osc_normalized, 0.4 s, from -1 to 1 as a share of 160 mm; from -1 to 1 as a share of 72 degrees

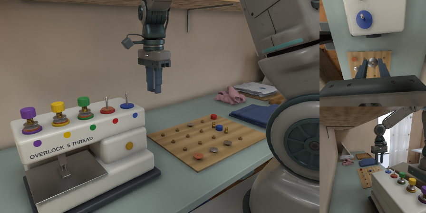R 531 -25 239, 1 1 -100, 100 8 1, 29. Base. Camera -44 329 418, 79 -51 -34, -55 -83 -2

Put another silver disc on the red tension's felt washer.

[-0.125, 0.486, 0.322, 0.000, 0.000, 0.000, 0.63, 0.000, 0.000, 0.000]
